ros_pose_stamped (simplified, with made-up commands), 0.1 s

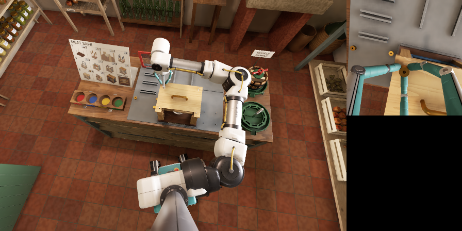R 596 -71 217, 0 1 -100, -62 -79 -1, 16, tips 0 -15 198, 12 7 199, -13 7 198. Base. Camera 55 -18 1072, 35 -7 -93, -21 -98 0
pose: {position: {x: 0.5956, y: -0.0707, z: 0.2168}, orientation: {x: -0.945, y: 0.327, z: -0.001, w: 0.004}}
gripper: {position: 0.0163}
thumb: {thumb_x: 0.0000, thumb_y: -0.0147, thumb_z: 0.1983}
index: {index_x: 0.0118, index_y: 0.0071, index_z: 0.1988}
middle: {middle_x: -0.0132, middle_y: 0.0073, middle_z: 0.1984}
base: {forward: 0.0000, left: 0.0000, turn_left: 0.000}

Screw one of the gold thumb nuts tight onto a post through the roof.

pose: {position: {x: 0.5961, y: -0.0704, z: 0.2207}, orientation: {x: -0.945, y: 0.327, z: -0.002, w: 0.004}}
gripper: {position: 0.0017}
thumb: {thumb_x: 0.0000, thumb_y: -0.0072, thumb_z: 0.1957}
index: {index_x: -0.0001, index_y: 0.0004, index_z: 0.1938}
middle: {middle_x: -0.0005, middle_y: 0.0007, middle_z: 0.1940}
base: {forward: 0.0000, left: -0.0002, turn_left: 0.000}
